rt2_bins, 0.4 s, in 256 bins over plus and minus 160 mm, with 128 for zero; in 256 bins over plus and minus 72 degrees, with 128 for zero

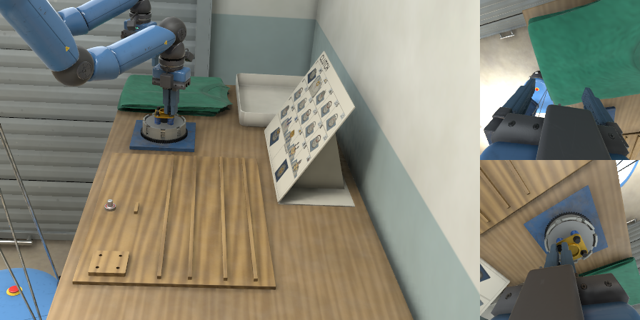R 548 14 100, 0 0 -100, -78 63 0, 9. L 553 352 137, 0 0 -100, 72 -70 0, 94. Base. Camera 43 -1519 777, 38 80 -46, 91 -40 7

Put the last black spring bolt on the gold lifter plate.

0 128 128 128 128 128 130 190 128 128 128 128 128 128 0 128 128 128
